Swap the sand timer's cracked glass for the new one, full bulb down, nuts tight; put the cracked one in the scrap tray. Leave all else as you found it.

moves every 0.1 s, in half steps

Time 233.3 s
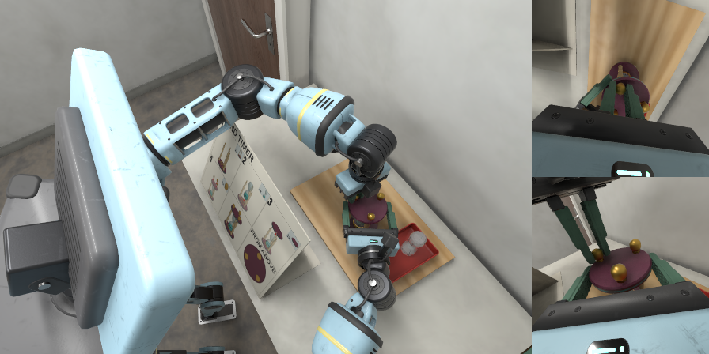C560 R547687331508514599600501492095e488684221 L538683333500600500592499538016e476631378

L498500499499612502500
L499500502499612502500
L499500502499612502500
L500500500499612502500
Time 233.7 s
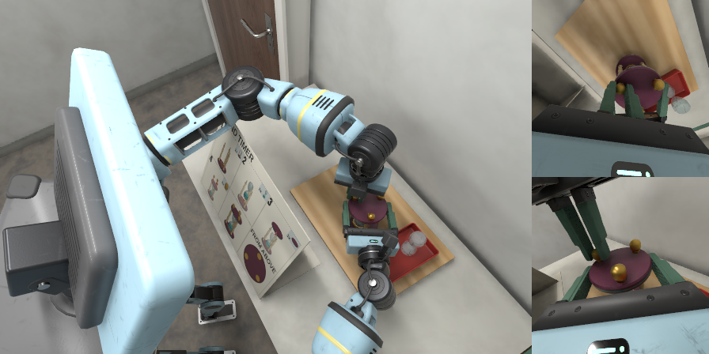C560 R547687331508514599600501492095e488684221 L538683333500600500594500465016e476633378

L498500499499612502500
L498500499499612502500e501498498
L498500499500614500500
L500500500500612500500
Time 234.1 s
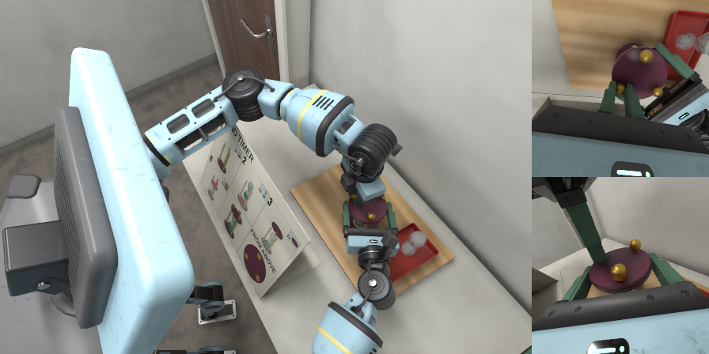C560 R547687331508514599600501492095e488684221 L538683333500600500525500403016e476633378

L500500500499612502500
L500500500499610502500
L498500499500574500500
L498498499500530500500
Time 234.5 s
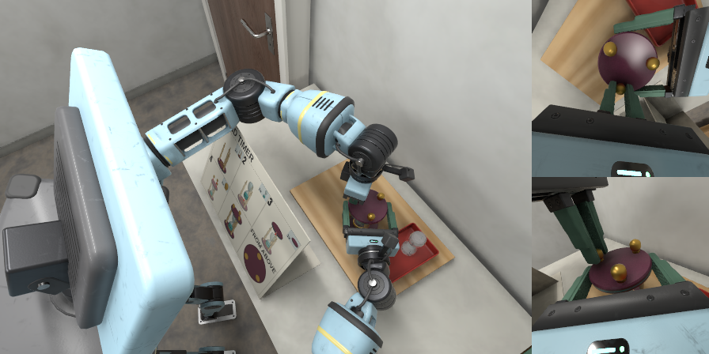C560 R547687331508514599600501492095e488684221 L538683333500600500453500412016e476635378

hold
hold
L500500500500452500510
L500500500500404500500e501492498
